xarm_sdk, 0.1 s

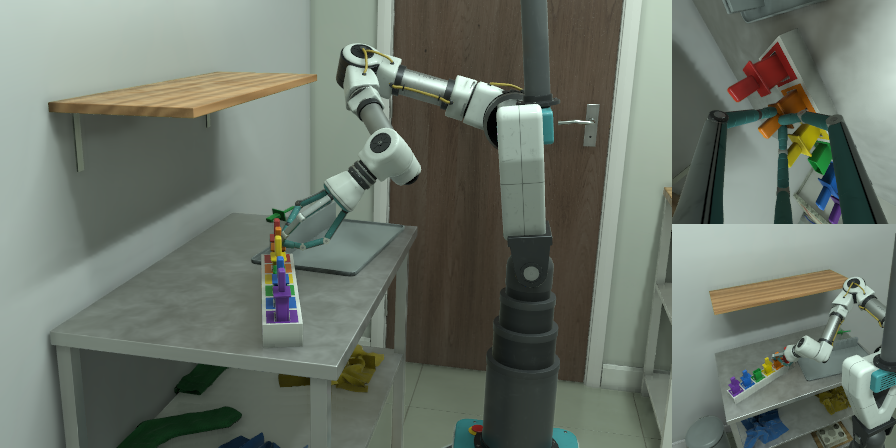R 511 181 97, 71 22 -67, -57 74 -36, 14, tips 0 -19 199, -3 -2 191, -16 7 199. Base. Camera 93 1641 567, 20 -94 -27, -98 -21 1
arm.set_servo_cartesian([511.1, 181.4, 97.3, -151.8, 40.3, -123.1])
arm.set_gripper_position(66)
arm.move_thumb(0.0, -19.0, 198.7)
arm.move_index(-2.6, -1.6, 190.9)
arm.move_middle(-16.2, 7.1, 198.7)
base.move(0.0, 0.0, 0.0)

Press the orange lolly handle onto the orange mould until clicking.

arm.set_servo_cartesian([511.0, 181.4, 99.9, -152.6, 39.8, -123.6])
arm.set_gripper_position(69)
arm.move_thumb(0.0, -19.6, 198.7)
arm.move_index(-1.6, -0.6, 190.9)
arm.move_middle(-18.2, 7.1, 198.7)
base.move(0.0, -0.2, 0.0)
